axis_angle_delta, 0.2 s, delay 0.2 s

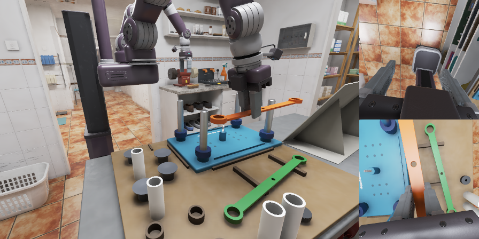R 261 -562 1057, 26 1 -97, 8 -100 1, 23. L 438 179 1137, 0 0 -100, 0 -100 0, 94. Base. Camera -108 -884 1192, 40 86 -32, 90 -43 -2

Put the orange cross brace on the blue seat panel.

right position: 0.4 7.8 4.1; rotation: 0.03 0.00 1.00 13.5; gripper: 0.0
left position: 0.0 0.1 0.0; rotation: -0.77 -0.63 -0.01 0.1
base: 0.0 0.0 0.0
